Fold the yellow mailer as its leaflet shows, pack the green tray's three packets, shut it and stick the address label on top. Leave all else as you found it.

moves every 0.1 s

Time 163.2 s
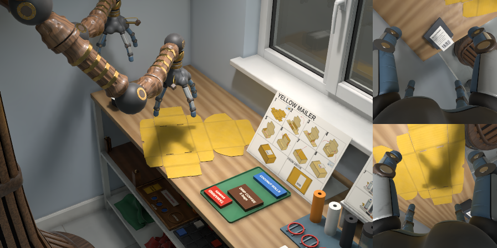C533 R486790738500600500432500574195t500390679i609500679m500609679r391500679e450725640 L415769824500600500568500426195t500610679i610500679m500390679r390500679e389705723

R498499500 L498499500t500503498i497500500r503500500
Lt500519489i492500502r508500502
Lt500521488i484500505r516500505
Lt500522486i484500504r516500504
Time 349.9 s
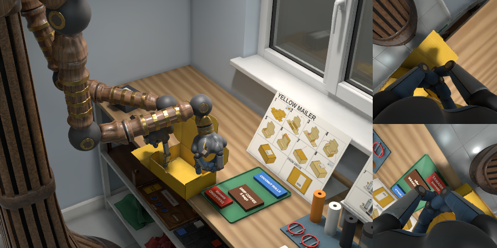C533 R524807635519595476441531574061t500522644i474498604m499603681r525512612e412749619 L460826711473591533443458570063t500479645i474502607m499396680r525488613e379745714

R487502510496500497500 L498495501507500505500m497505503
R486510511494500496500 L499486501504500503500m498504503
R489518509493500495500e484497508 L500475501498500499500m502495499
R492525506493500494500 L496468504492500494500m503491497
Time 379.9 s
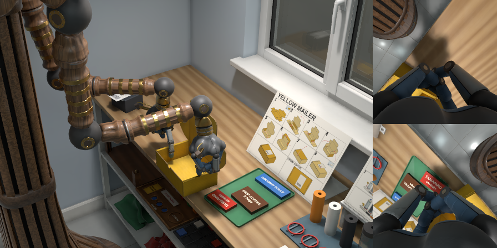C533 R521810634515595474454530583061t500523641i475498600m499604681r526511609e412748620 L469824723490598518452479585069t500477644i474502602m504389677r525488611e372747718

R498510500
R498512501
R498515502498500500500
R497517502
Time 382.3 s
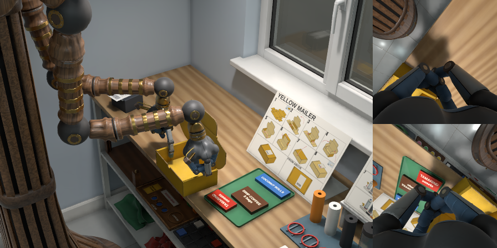C533 R516813636518598488471517594060t500523641i475498600m498603681r526511609e400747627 L468824724490598518452479585068t500477644i475502602m504389677r525488611e372747718

R493534505522525497500e487495516
R499532507519524498500e496497511
R505527509515520499500e504499506 L499500500
R512516509509512499500
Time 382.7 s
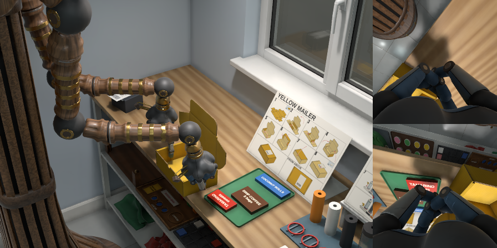C533 R515827640520597510506489599060t500523641i475498600m498603681r526511609e397746632 L468824724490598518452479585068t500477643i475502602m504389677r526488611e372747718

R516506509 L498500502
R510501514 L497500510
R501500520500499500500 L495500518
R497499524500498500500 L493500523500499500500m501501500
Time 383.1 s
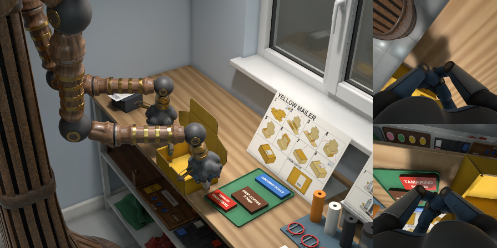C533 R520829646521597512509486599060t500523641i475498600m499603681r526511609e402747629 L468824728490598518452479585069t500477643i475502602m504388677r526488611e371747718

R497498526 L492500525m503502500
R496499527 L493499525500499500500m505503500
R496499526500499500500e503501501 L493499525500498500500m506503500
R497499525500498500500e504501501 L493499525
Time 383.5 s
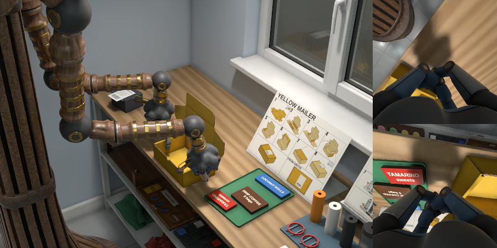C533 R519829658521597512507487599060t500523641i475498600m499603681r526511609e403747629 L465824739489598517450480584067t500477643i475502602m509390677r526488611e368747718

R498500525 L493500524501499500500
R497499526501499499500 L493500524
R497499525501499499500 L493499524500499500500
R497499524500499500500 L493499523500499500500
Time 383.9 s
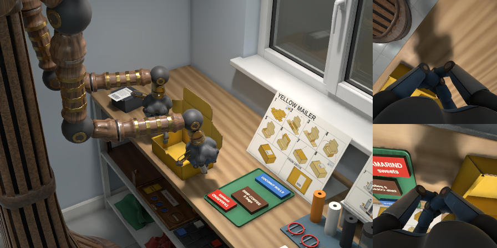C533 R518829669521597512505486599061t500523641i475498600m499604681r526511609e405747628 L462824750489598517449480584068t500477644i475502602m511390676r526488611e367748719

R497499521500499500500 L494500521501499500500
R498500512 L496500512
R499500504
hold
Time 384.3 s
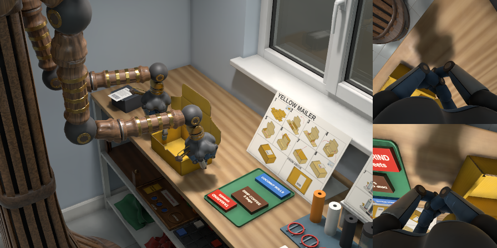C533 R517829676521597512504487599061t500523640i475498600m500604681r526511609e407748626 L460824755489598518448479583068t500477644i475502602m511390676r525488611e367748720

hold
L499499500500500500500
hold
R500499499
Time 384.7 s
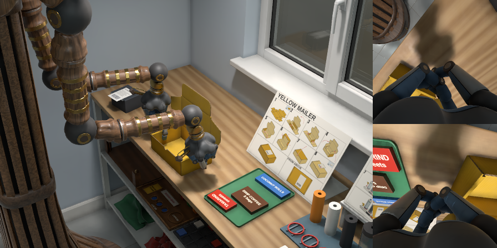C533 R517829676521597513504486599061t500523641i475498600m500604681r526511609e407748626 L460824755489598518448479583068t500477643i475502602m511390676r526488611e367748720

R500498498
hold
hold
hold
hold
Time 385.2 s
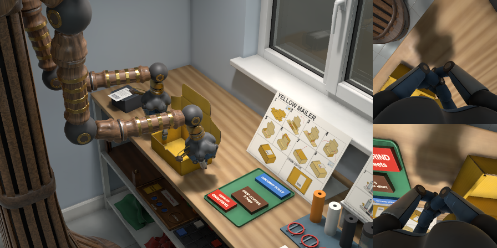C533 R517829675521597512504487599061t500523641i475498599m500604681r526511609e407748626 L460824755489598518448479583068t500477643i475502602m511389676r526488610e367748720

R491491497500500500500 L498496495501500501500
R485480493499498501500 L496491491502500501500
R492469485496488504500e501500499 L493486487503500502500m501502501
R505463477492479506500e529504482 L493484483504500502500
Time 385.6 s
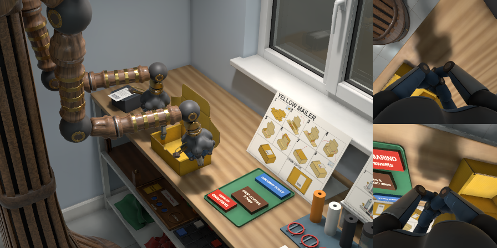C533 R514823673519597512500488599061t500523641i475498600m499604681r526511609e403747628 L459822753488597519448477582066t500477643i475502602m511391677r526488610e365748718

R520470475492478507500e551506469 L499486481504500502500
R530482478493480507500 L503490479504500503500
R535489477494481506500 L505491479504500503500
R539491480496481505500e565493464 L509494476503500502500
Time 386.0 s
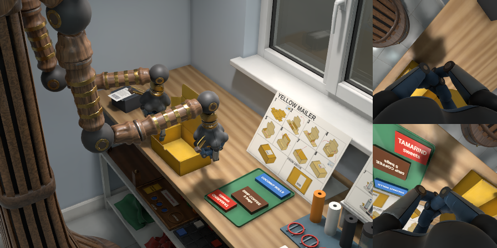C533 R525812662507600504466499594061t500524641i475498600m499604681r526511609e426748614 L459816744484595526449469580065t500477643i475502602m512392677r526488610e367748717

R542493482497482505500e565487471 L512496475502500502500
R545494491498485504500 L513498474502500502500
R547496502499489502500 L514499475502500501500
R545497515499491501500 L515502476502500501500
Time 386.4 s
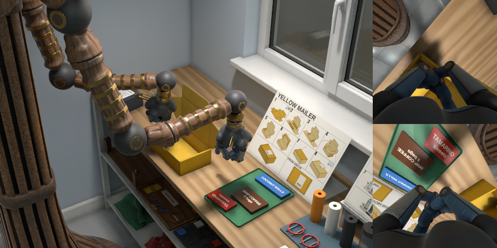C533 R545810658500600500446500584061t500523640i475498600m499604681r526511608e455741604 L466815732482594530450465579065t500477643i475502602m512392677r526488610e375746719

R533497528500493500500 L515507481501500501500
R518497536501496499500 L514512487501500501500
R498497533 L510512493501500501500
R484497524 L507508495
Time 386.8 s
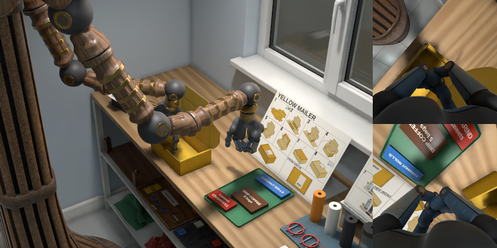C533 R554809671500600500440500580061t500523640i475498600m499604681r526511608e470734608 L473819726479592533451461578065t500477644i475502602m512392677r526488610e384743720

R485498512 L502504497500500500500
R493499503 L500500499
hold
hold
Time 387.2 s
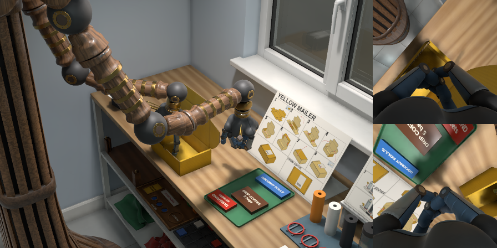C533 R550809674501600500440500580061t500523641i475498599m499604681r526511608e468735609 L474820725479592533451460578065t500477643i475502602m512392677r526488610e386743721

hold
hold
R498498501
R497498501
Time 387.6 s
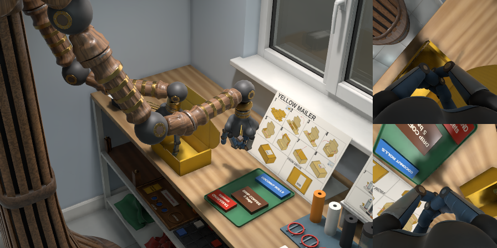C533 R551809674500600500440500580061t500523641i475498599m499604681r526511609e468735609 L474820726479592533451461578065t500477643i475502602m512392677r526488610e386743721

hold
hold
hold
Lm490497500
Lm490499501
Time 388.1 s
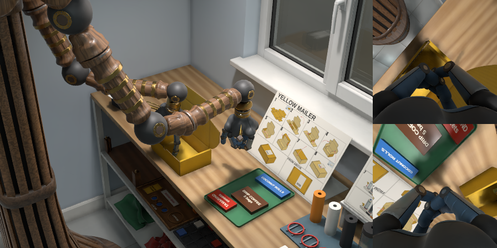C533 R550809675500600500440500580061t500523641i475498599m499604681r526511608e468735609 L474820725479592533451461578066t500477643i475502602m510391677r526488610e386743721

Lm490500501
Lm496500501
hold
hold
hold
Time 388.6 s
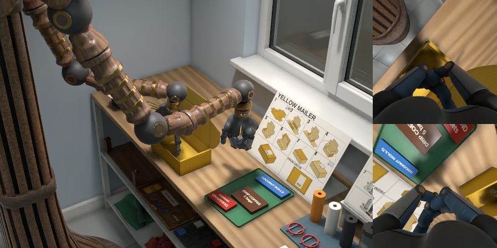C533 R550809675500600500440500580061t500523641i475498600m499604681r526511608e468735609 L474820725479592533451461578067t500477643i475502602m500390678r526488610e386743721

hold
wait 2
R496499500 L496509499
R494499499500499500500 L494517497500499500500
R493499498 L494519498
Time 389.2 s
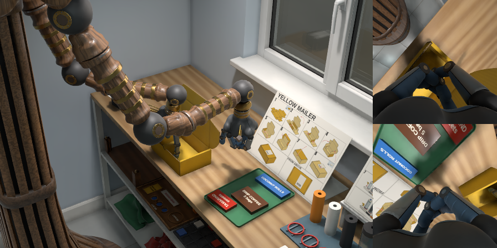C533 R549809674500600500439500580061t500523641i475498599m499604681r526511608e467736609 L473824725478592533451460577067t500477643i475502602m500390678r526488610e386743720

R493499497 L497516500500499499500
R493499498500499500500 L498516500
R492500498 L497520501m497498500
R489500494 L496519502m494497500
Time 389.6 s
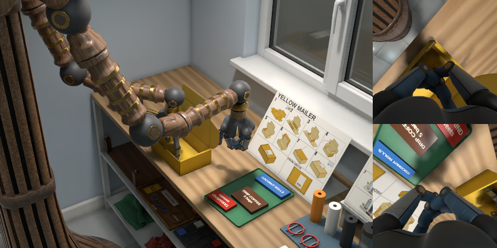C533 R546809673500600501439500579061t500523641i475498599m499604681r526511608e464737608 L473828724483594529449467579061t500477643i475502602m503396680r526488610e385743720

R485501491499502500500 Lm491497500
R479501489499503500500 Lm489496499
R472501489500505500500 Lm489494498
R465500494500509500500 Lm489492497
